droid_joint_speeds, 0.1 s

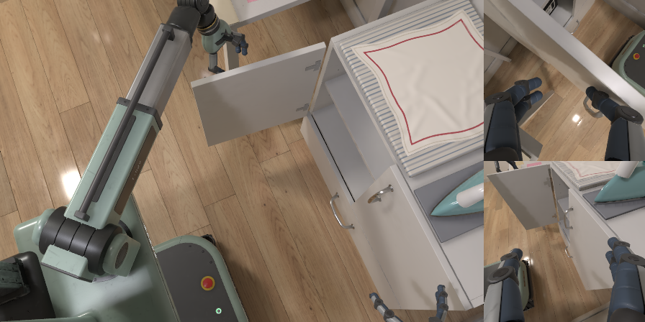R joints 22 89 151 54 -93 -2, 640 -193 857, 25 77 -58, 95 -32 -3, 126, tips 0 -75 146, 12 74 147, -12 74 147. L joints 47 88 181 22 -91 -14, 517 538 764, 24 -30 -92, -83 -55 -4, 67, tips 0 42 146, 12 -42 147, -12 -42 147. Torso joints 504. Camera 313 -77 2022, 9 26 -96, 92 -39 -2

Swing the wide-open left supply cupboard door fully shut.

[0.00, 0.00, 0.000, 0.00, 0.00, 0.00, 0.00, 0.000, 0.000, 0.000, 0.000, 0.000, 0.000, 0.000, 0.000, 0.000, -0.18, -0.04, -0.141, 0.09, 0.20, 0.57, 0.46, 0.000, 0.000, 0.000, 0.000, 0.000, 0.000, 0.000, 0.000, 0.000, 0.000]
